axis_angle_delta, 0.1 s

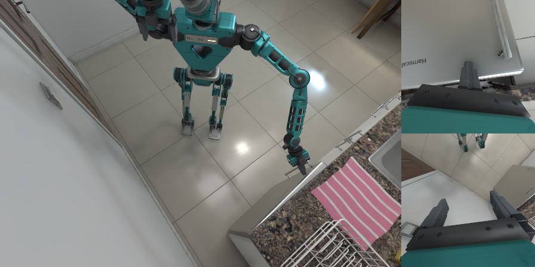R 329 -111 1389, 0 0 -100, 0 100 0, 94. L 556 623 821, 54 54 -65, -50 82 27, 0. Camera 899 117 1919, -40 -6 -92, -15 99 1

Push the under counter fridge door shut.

right position: 0.0 0.0 0.0
left position: 0.6 0.8 0.0; rotation: 0.29 -0.76 0.59 0.6
